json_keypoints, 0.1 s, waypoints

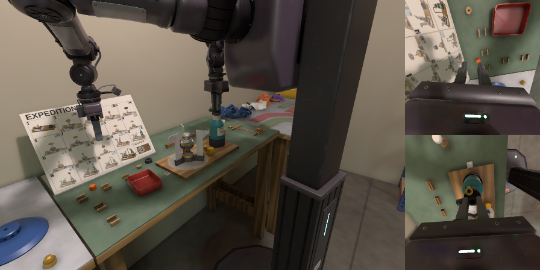R 381 -68 203, -1 0 -100, -100 -9 0, 17. L 437 434 181, 0 0 -100, -99 12 0, 22. Base. Camera -323 558 434, 74 -57 -36, -62 -79 -4
{"right": {"points": [382.0, -68.3, 322.7, 399.8, -66.4, 202.6, 363.1, -69.6, 202.8]}, "left": {"points": [436.9, 433.6, 300.8, 415.9, 436.2, 180.8, 458.0, 431.3, 180.8]}, "base": [0.0, 0.0, 0.000]}

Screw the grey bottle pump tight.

{"right": {"points": [381.5, -67.3, 322.7, 404.9, -65.0, 202.6, 357.3, -69.2, 202.7]}, "left": {"points": [436.6, 433.8, 300.7, 415.4, 436.7, 180.8, 457.5, 431.4, 180.7]}, "base": [0.0, 0.2, -0.001]}
